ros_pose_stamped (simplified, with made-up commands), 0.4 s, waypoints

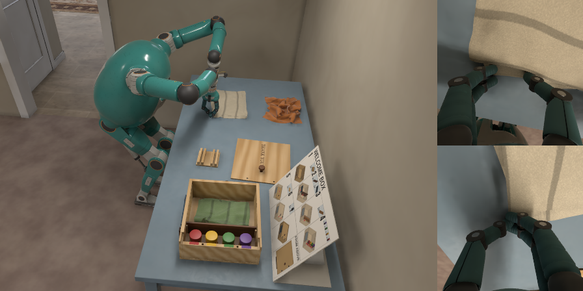R 421 -116 15, 2 -1 -100, 100 -1 2, 0, tips 0 -3 143, 12 1 144, -12 1 145. L 399 89 17, -2 1 -100, 33 -94 -2, 43, tips 0 31 146, 12 -29 146, -12 -29 147. Base. Camera 649 -1682 1090, -9 77 -63, 99 14 4
right_pose: {position: {x: 0.4215, y: -0.1159, z: 0.0146}, orientation: {x: 0.712, y: 0.702, z: 0.002, w: 0.011}}
right_gripper: {position: 0.0000}
right_thumb: {thumb_x: 0.0000, thumb_y: -0.0028, thumb_z: 0.1430}
right_index: {index_x: 0.0115, index_y: 0.0007, index_z: 0.1441}
right_middle: {middle_x: -0.0115, middle_y: 0.0010, middle_z: 0.1448}
left_pose: {position: {x: 0.3994, y: 0.0887, z: 0.0170}, orientation: {x: -0.986, y: -0.167, z: 0.007, w: 0.007}}
left_gripper: {position: 0.0433}
left_thumb: {thumb_x: 0.0000, thumb_y: 0.0313, thumb_z: 0.1456}
left_index: {index_x: 0.0115, index_y: -0.0289, index_z: 0.1465}
left_middle: {middle_x: -0.0115, middle_y: -0.0293, middle_z: 0.1466}
base: {forward: 0.0000, left: 0.0000, turn_left: 0.000}

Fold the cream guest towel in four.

right_pose: {position: {x: 0.4205, y: -0.1162, z: 0.0106}, orientation: {x: 0.712, y: 0.702, z: -0.006, w: 0.014}}
right_thumb: {thumb_x: 0.0000, thumb_y: 0.0132, thumb_z: 0.1336}
right_index: {index_x: 0.0115, index_y: -0.0114, index_z: 0.1379}
right_middle: {middle_x: -0.0115, middle_y: -0.0114, middle_z: 0.1380}
left_pose: {position: {x: 0.4020, y: 0.1014, z: 0.0130}, orientation: {x: -0.986, y: -0.168, z: 0.009, w: 0.010}}
left_gripper: {position: 0.0444}
left_thumb: {thumb_x: 0.0000, thumb_y: 0.0307, thumb_z: 0.1458}
left_index: {index_x: 0.0115, index_y: -0.0338, index_z: 0.1475}
left_middle: {middle_x: -0.0115, middle_y: -0.0299, middle_z: 0.1466}
